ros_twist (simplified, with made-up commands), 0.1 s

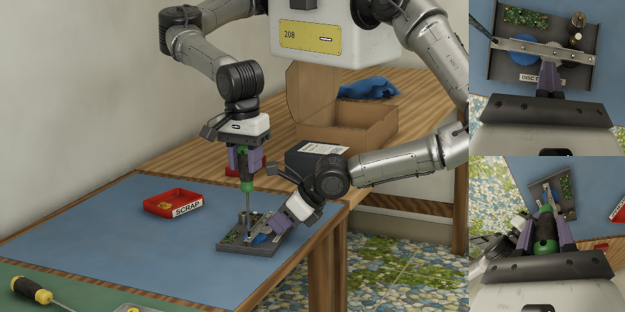R 480 196 195, -4 -1 -100, 31 -95 0, 32. L 399 195 34, 34 -63 -70, -88 -47 0, 0. Base. Camera 1454 1329 707, -61 -73 -31, -76 65 -5

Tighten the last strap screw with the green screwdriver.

right_twist: {linear: {x: -0.003, y: 0.003, z: 0.001}, angular: {x: 0.00, y: -0.02, z: -2.06}}
right_gripper: {position: 0.000}
left_twist: {linear: {x: 0.000, y: 0.000, z: 0.000}, angular: {x: 0.00, y: 0.00, z: 0.00}}
left_gripper: {position: 0.000}
cmd_vel: {linear: {x: 0.000, y: 0.000}, angular: {z: 0.00}}
